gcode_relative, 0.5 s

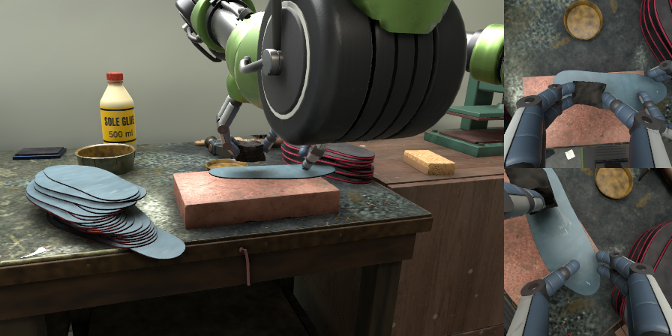R 556 54 64, 34 26 -90, 87 -46 19, 24, tips 0 -21 145, 12 20 147, -12 20 147. L 546 173 97, 34 -4 -94, -13 -99 -1, 37, tips 0 27 146, 12 -26 147, -12 -26 147. Camera -94 360 259, 92 -27 -30, -28 -96 2

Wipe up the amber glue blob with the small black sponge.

T1 G91 G1 X0.0 Y0.0 Z0.0 A0.0 B0.0 C0.0 S28.3
T2 G91 G1 X-8.2 Y-7.9 Z-22.5 A-0.3 B0.1 C0.0 S33.6
